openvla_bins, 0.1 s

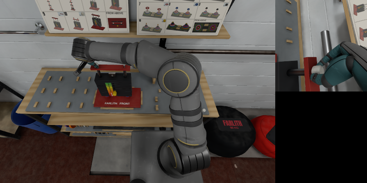R -211 -133 617, 23 34 91, -63 -66 41, 8, tips 12 25 104, 13 52 105, 5 38 53. Base. Head 0 57. Camera 787, 0 -54 -84

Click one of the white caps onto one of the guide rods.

128 126 125 128 128 128 0 128 128 128 128 128 128 128 128 128 128 128 128 128 128
